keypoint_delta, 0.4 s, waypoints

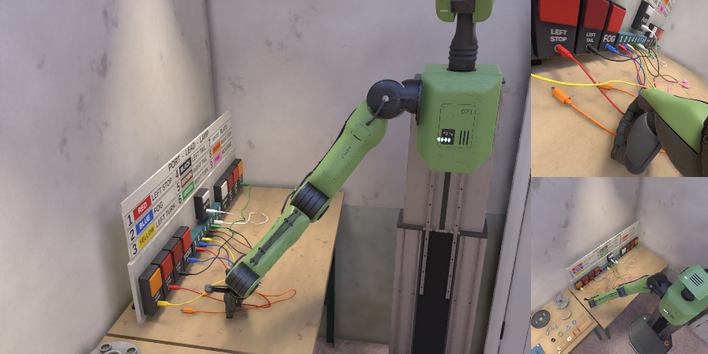R -143 882 1113, -17 98 2, -6 -3 100, 0, tips 18 38 106, 20 51 108, 6 43 74, -10 40 66. Base. Camera 877, -2 39 92, 100 4 0

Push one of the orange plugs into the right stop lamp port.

R513490494503501500500500499t501509496i502492495m500500495r500500495 B500500501
